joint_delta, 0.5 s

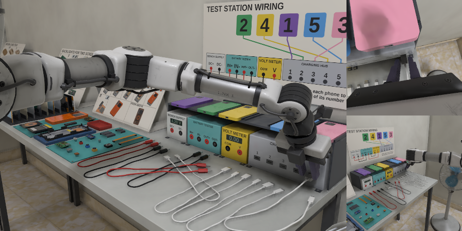R joints -2 89 100 83 -61 -69 -73, 792 -404 51, 48 -15 -86, -29 -96 0, 22. Torso joints 641. Camera -11 -479 407, 84 47 -27, 49 -87 -1

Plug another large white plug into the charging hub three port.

R380528493645483518560500 T499
